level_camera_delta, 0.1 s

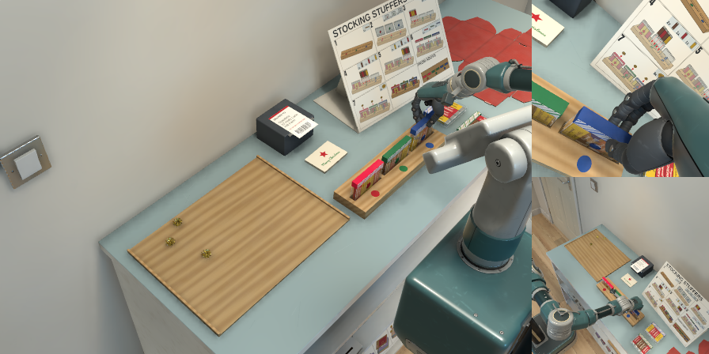R 400 1046 1188, -1 100 0, -70 -1 71, 11, tips 16 34 124, 24 59 125, 6 60 125, -10 43 56, -22 42 51. Base. Camera 1149, -1 73 69, 100 2 0

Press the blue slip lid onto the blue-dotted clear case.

R500506500500500500489t503527489i497486494m499489495r500499500l500500500 B500500500
